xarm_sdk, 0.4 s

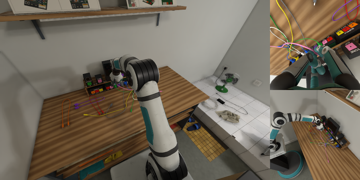R 759 8 184, 34 1 -94, 94 3 34, 23, tips 0 28 100, 9 -3 147, 11 11 148, -11 11 148, -9 -3 147. Base. Camera 19 153 783, 67 -30 -68, -41 -91 0
arm.set_servo_cartesian([758.7, 8.1, 183.9, 160.1, 0.2, 91.9])
arm.set_gripper_position(123)
arm.move_thumb(0.0, 27.7, 100.4)
arm.move_index(9.2, -2.6, 146.9)
arm.move_middle(10.6, 11.1, 148.1)
arm.move_ring(-10.7, 10.8, 147.6)
arm.move_little(-9.1, -2.8, 147.2)
base.move(0.0, 0.0, 0.0)

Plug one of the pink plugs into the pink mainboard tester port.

arm.set_servo_cartesian([759.0, 8.4, 146.0, 160.1, 0.2, 91.9])
arm.set_gripper_position(41)
arm.move_index(0.2, 1.6, 141.1)
arm.move_middle(0.3, 7.9, 143.9)
arm.move_ring(0.1, 7.3, 143.0)
arm.move_little(0.2, 1.3, 141.7)
